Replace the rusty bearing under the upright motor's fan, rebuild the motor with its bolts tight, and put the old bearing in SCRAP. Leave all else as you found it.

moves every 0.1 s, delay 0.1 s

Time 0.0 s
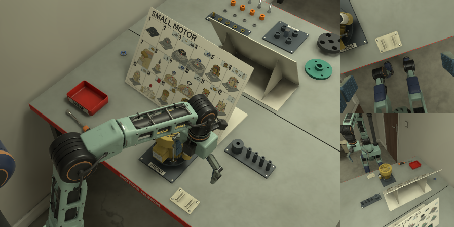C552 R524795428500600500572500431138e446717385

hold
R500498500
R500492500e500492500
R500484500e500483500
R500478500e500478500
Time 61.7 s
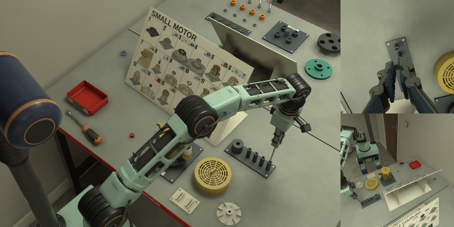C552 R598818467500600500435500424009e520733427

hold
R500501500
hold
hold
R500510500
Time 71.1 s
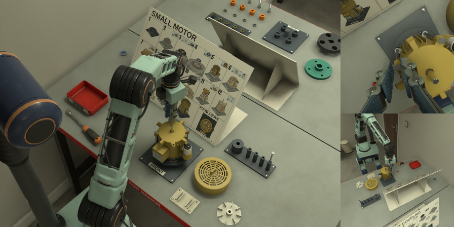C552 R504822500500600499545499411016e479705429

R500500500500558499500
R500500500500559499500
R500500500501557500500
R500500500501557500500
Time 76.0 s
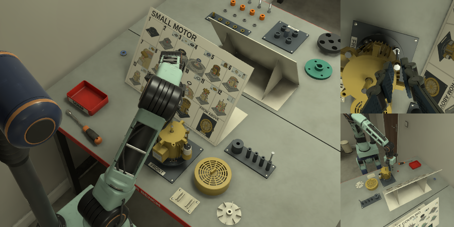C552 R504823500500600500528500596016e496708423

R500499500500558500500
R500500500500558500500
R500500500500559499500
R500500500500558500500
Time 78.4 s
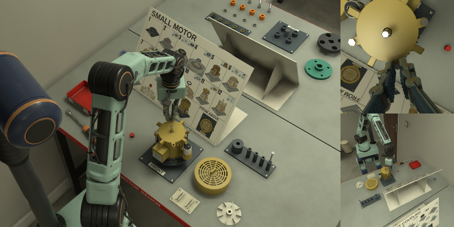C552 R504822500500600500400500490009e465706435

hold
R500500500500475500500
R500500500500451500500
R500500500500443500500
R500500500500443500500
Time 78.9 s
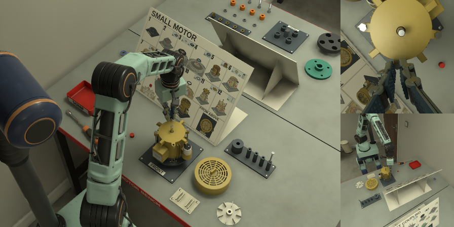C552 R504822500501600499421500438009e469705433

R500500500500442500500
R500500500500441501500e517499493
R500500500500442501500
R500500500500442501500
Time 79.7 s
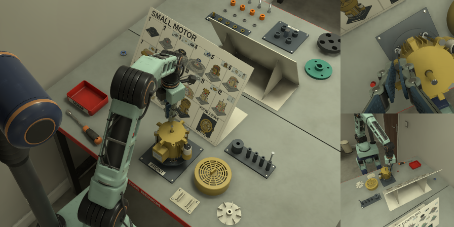C552 R504822500500600500574500433009e481705428

R500500501499441500500
R500501501500442500500
R500501501501443501500
R500501501500442501500
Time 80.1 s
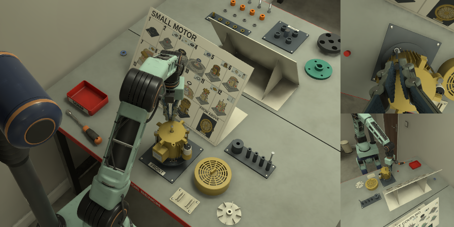C552 R504822500501600500600499502009e485705427

R500501501500441500500
R500501501500442500500
R499501501500441500500
R499501501500441500500e519506494
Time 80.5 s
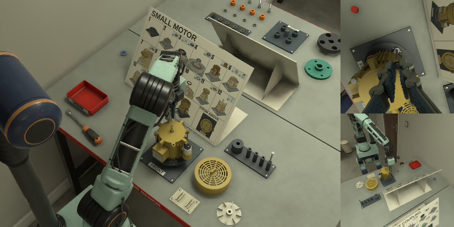C552 R504822500500600500552500585009e493707424

R499501501500443500500
R499501501500441501500
R499501501500441501500
R499501501500446500510
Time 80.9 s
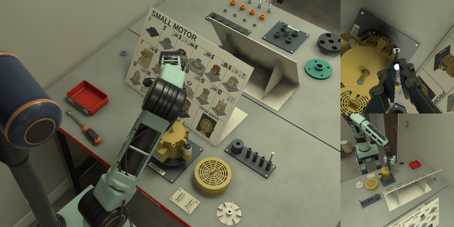C552 R504822500500600500480500598009e499709422

R499501501500465500507
hold
hold
hold
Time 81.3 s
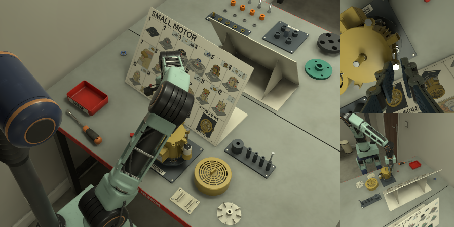C552 R504822500500600500442500582016e503711421

R500500499
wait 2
R500500500500524500500
R500500500500548500500
R500500500500557500500
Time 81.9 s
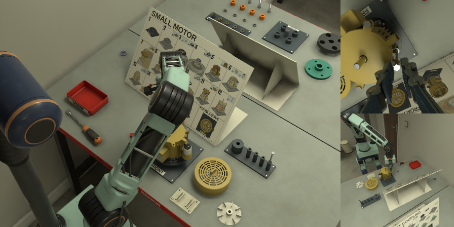C552 R504823500500600500454500589016e502711421

R500500500500558500500
R500500500500559500500
R500500500500558500500
R500500500500558500500
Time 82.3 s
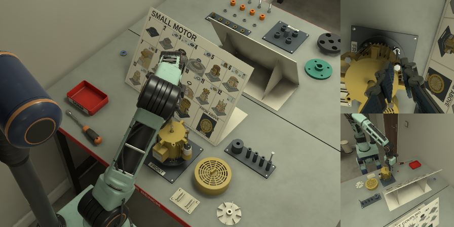C552 R504823500500600500538500593016e494708423

R500500500500558500500
R500499500500557500500
R500499500500558500500
R500500500500558500500
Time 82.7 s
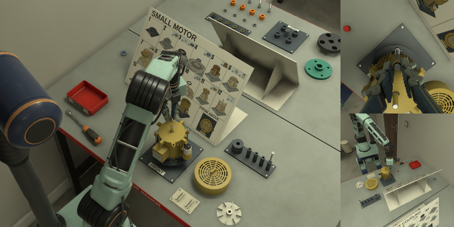C552 R504822500500600500598500521016e486705426

R500500501500559500500
R500500500500558500500
R500500500500558499500
R500500500500558500500
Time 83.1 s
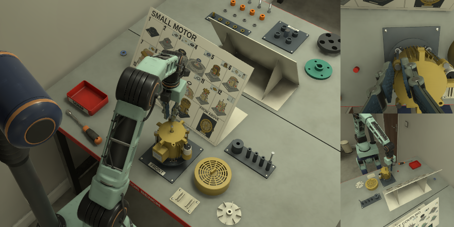C552 R504822500500600500585500447016e482705428

R500500500500558500500
R500500500500557500500
R499500500500558500500
R500500500500558500500
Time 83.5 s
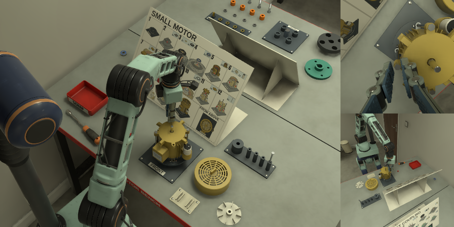C552 R504822500500600500514500401016e476705430

R500501500500558500500
R500501500500557500500
R500500500500557500500
R500500500500559499500
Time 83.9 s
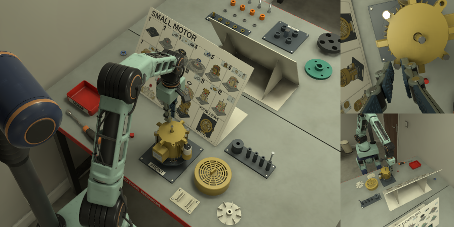C552 R504822500500600500426500433016e469705433

R500500500500555499484
R500500500500534500500
hold
hold
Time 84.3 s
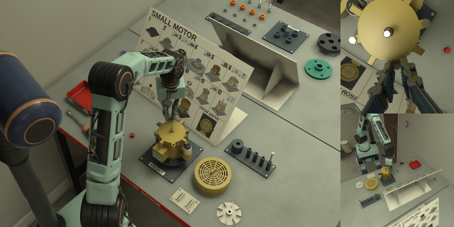C552 R504822500500600500401500489010e465706435

hold
hold
hold
hold
R500500500500476500500
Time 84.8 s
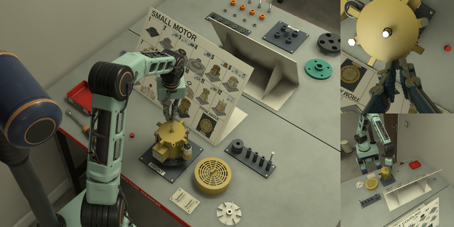C552 R504822500500600500401500490009e465706435

R500500500500452500500
R500500500500442500500
R500500500500441500500
R500500500500441500500
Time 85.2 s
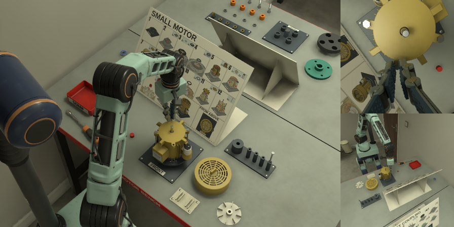C552 R504822500500600500421500438009e469705433

R500500500500443500500
R500500500500441500500
R500500500500442500500
R501500500500442500500e517501494
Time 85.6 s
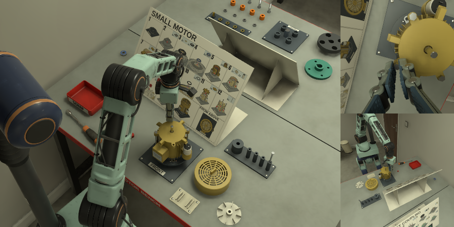C552 R504822500501600500497500400009e474705431

R501500501499442500500
R500500501499442500500
R500500501500443500500
R500500501500443500500
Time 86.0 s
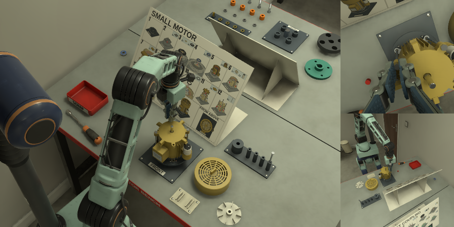C552 R504822500501600499575499434009e481705428

R500500501500441500500
R500500501500441501500
R500500501500442501500
R500500501500442500500
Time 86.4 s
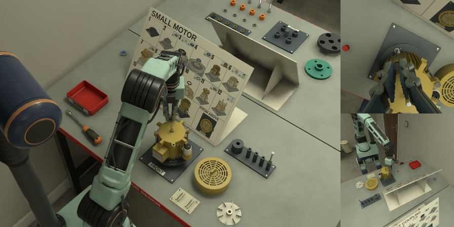C552 R504822500500600500599500514009e487706426

R499500501500441500500
R499500501500442500500
R499500501500441500500
R499500501500441500500
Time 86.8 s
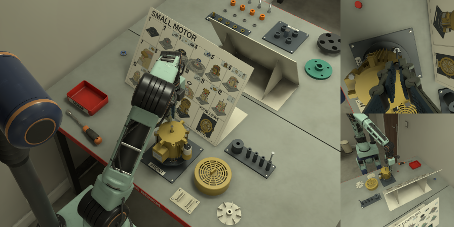C552 R504822500500600500554500584009e493707424

R499500501500442501500
R499500501500441501500
R499500501500445500510e520509495
R499500500500465500507
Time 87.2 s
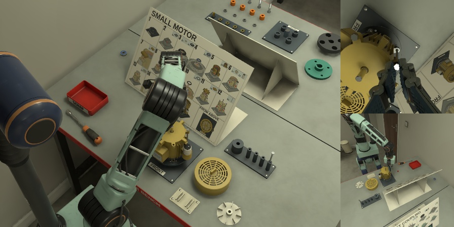C552 R504822500500600500470500595009e500710422

hold
hold
R500501500
hold
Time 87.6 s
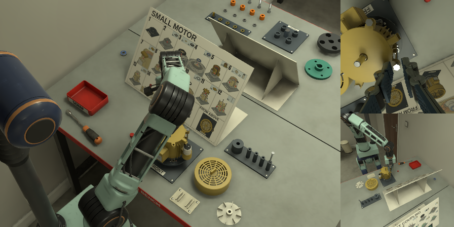C552 R504822500500600500442500582019e503711421

hold
hold
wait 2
R500500500500524500500
R500500500500548500500
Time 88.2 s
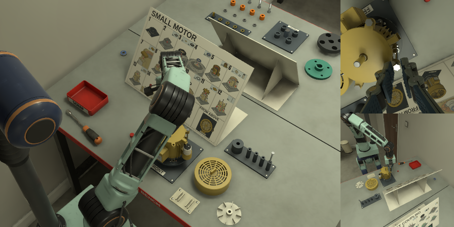C552 R504822500500600500442500582016e503711421

R499499500500557500500
R500500500500558500500
R500500500500557500500
R500500500500559500500
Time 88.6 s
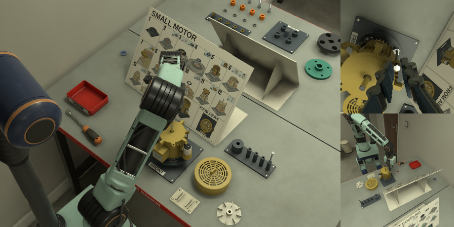C552 R504822500500600500516500599016e497708423

R500500500500558500500
R500500500500557500500
R500500500500557500500
R500500500500559500500
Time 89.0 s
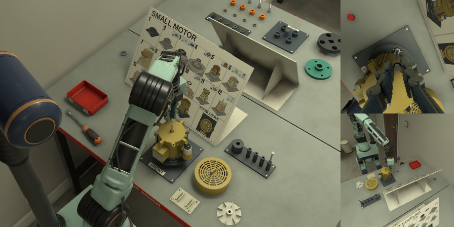C552 R504822500500600500591500541016e488706426

R500500500500558500500
R500499500500559500500
R500499500500558500500
R500500500500558500500
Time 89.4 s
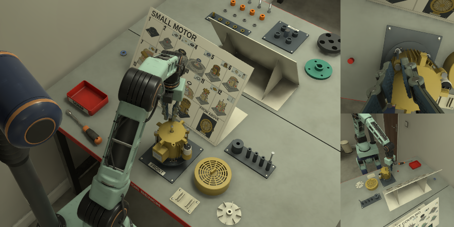C552 R504822500500600500590500456016e482705428

R500501500500558500500
R500500500500558500500
R500500500500557500500
R500500500500558500500
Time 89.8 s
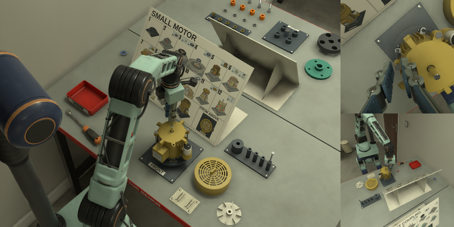C552 R504822500500600500525500403016e476705430

R500500500500559500500
R500500500500559500500
R500500500500558500500
R500501500500558500500
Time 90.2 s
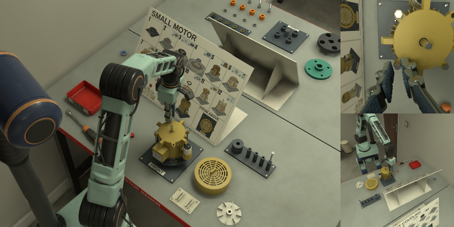C552 R504822500500600500451500413016e472705432

R500500500500557500500
R500500500500555500484
R500500500500533500500
R500500500500511500500
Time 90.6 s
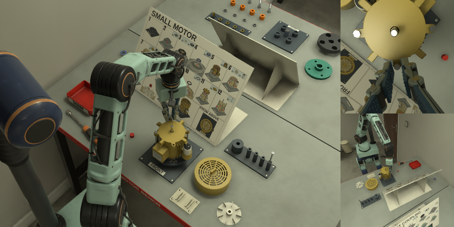C552 R504822500500600500401500486011e466706435

hold
hold
hold
hold
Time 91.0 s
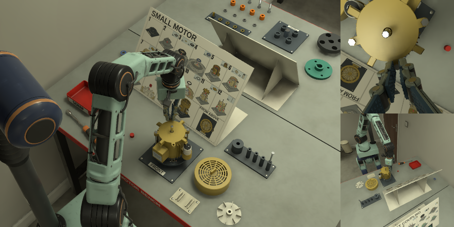C552 R504822500500600500401500490009e466706435

hold
R500500500500478500500
R500500500500455500500
R500500500500446500500
R500500500500446500500
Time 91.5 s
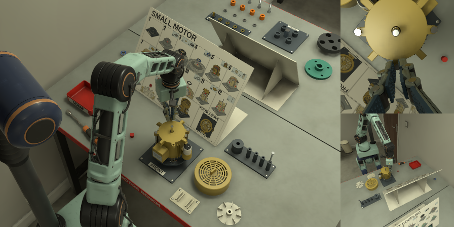C552 R504822500500600500409500458009e468705434

R500500500500445500500
R500499500500445500500
R500499500500445500500
R500499500500445500500
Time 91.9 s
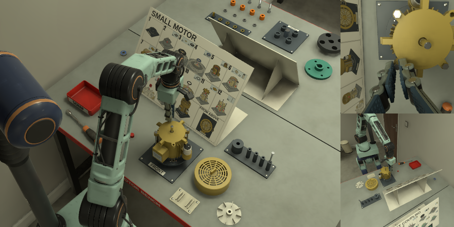C552 R504822500500600500469500405009e473705432

R500499500500445500500
R500499501500445500500
R500499501500444500500
R500499501500445500500e515501493
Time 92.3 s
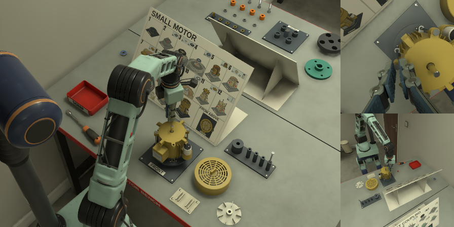C552 R504822500500600500548500412009e478705429

R500499501500446500500
R500499501500445500500
R500499501500445500500
R500499501500445500500
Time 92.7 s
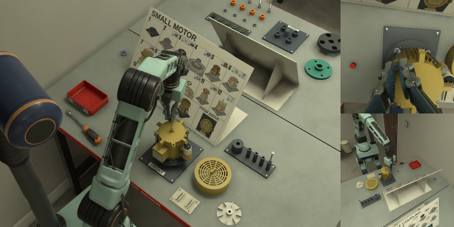C552 R504822500500600500597500475009e484705427

R500499501500446500500
R500498501500446500500
R499498501500445500500
R499498501500446500500
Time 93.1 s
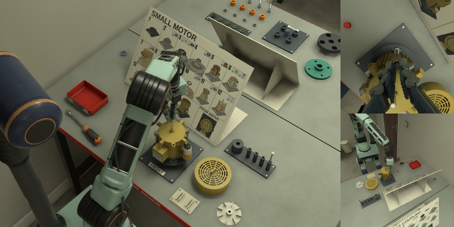C552 R504822500500600500578500563009e491707424

R499498501500445500500
R499498501500444500500
R499498501500445501500
R499498501500449501500
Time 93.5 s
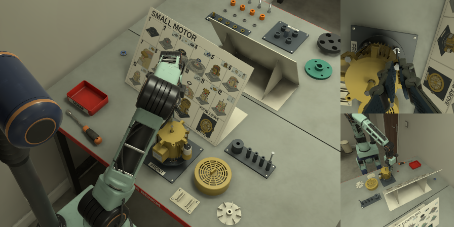C552 R504822500500600500518500598009e496708423

R499499500500468500500
hold
hold
hold
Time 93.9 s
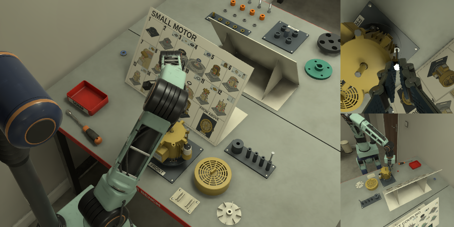C552 R504822500500600500469500595009e499709421

R500494500500522501500
R500488500500545500500
R499485500500555500500
R499486500500556500500
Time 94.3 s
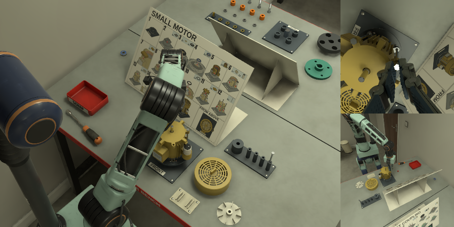C552 R504819500500600500501500600009e496708421

R500486500500556500500
R500485500500557500500
R500485500500557500500
R500485501500558500500
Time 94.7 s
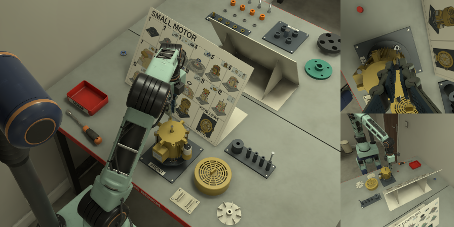C552 R504813500500600500575500566009e488704421

R500486501500556500500
R500486500501556500500
R500485500501557500500
R500485500500557500500
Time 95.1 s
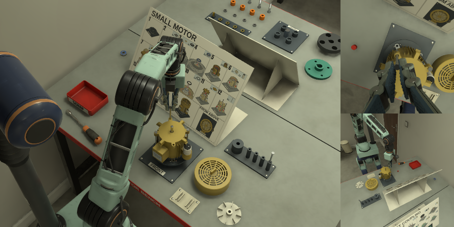C552 R504806500500600500597500475009e480701421

R500485500500557500500
R500485500500557500500
R500485500500557500500
R500486500500556500500
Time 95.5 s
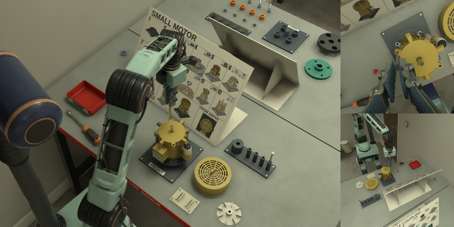C552 R504800500500600500554500416009e477700421

R501486500500557499500
R500485500500558500500
R500486500500557500500
R500486500500556500500
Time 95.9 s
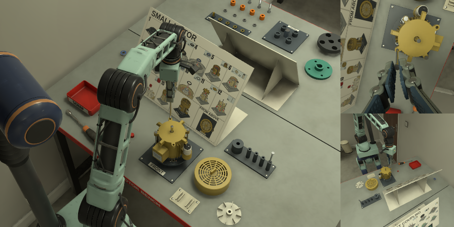C552 R504794500500600500473500404009e472699421

R500485500500557500500
R500486500500553500500
R500492500500533500500
R500497500500512500500
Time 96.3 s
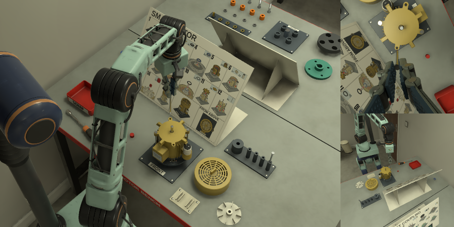C552 R504787500500600500408500461009e469698421

hold
hold
R513496496500498500500
R529492491500496500500
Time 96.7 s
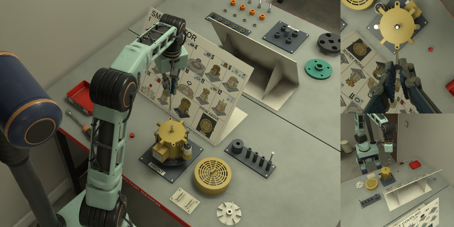C552 R504786500500600500407500464009e469698420

R546492485500494500500
R556495482500492500500
R562498481500492500500e526506501
R562500480500493499500
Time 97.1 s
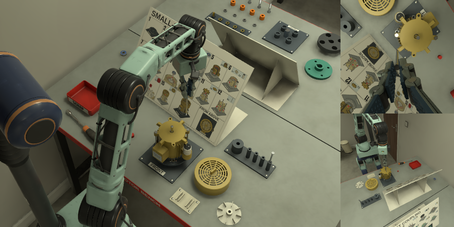C552 R522784494500600500410500456009e475699420

R562500480500492499500
R562500481500492499500
R562500481500492499500
R562501481500493499500
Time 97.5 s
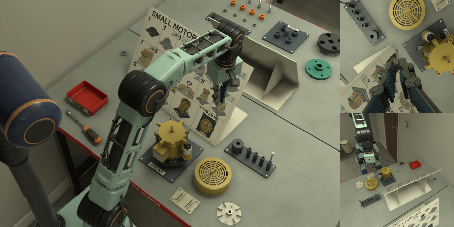C552 R549783486500600500416500446009e487704422

R562503480500492500500
R561508481500492500500
R557520482500491499500
R548534485500490499500
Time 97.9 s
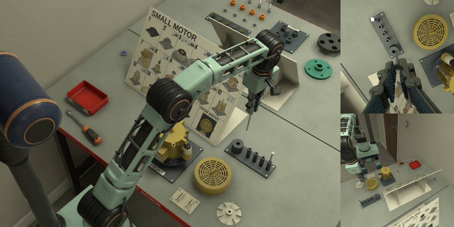C552 R575785477499600500423499437009e505715425

R535548490500490499500
R521555495500491499500
R508552498500493499500
R502540500500495499500
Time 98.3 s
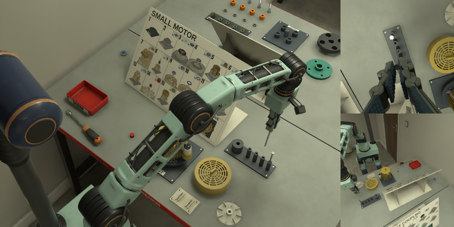C552 R592807472499600499434499425009e517728426

R499522501500497499500
R499507501
hold
hold
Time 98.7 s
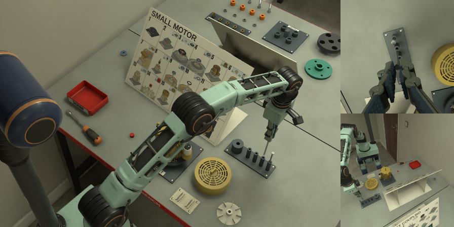C552 R592815472500600499436499423009e518729427

R500508500
R500515500501500500500
R500516501
R501510500
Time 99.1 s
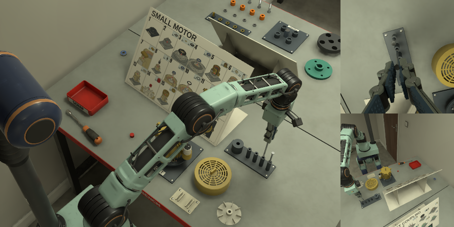C552 R592818472500600500436500423009e518729427

R500505500
hold
hold
R500510500
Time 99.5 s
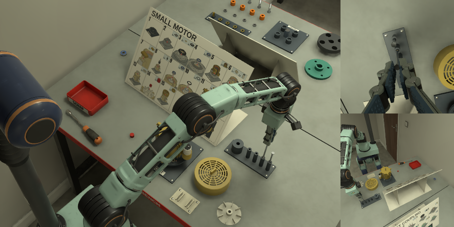C552 R592821472500600500436500423009e518730427

R500520500
R499525500
R499522500
R499518500
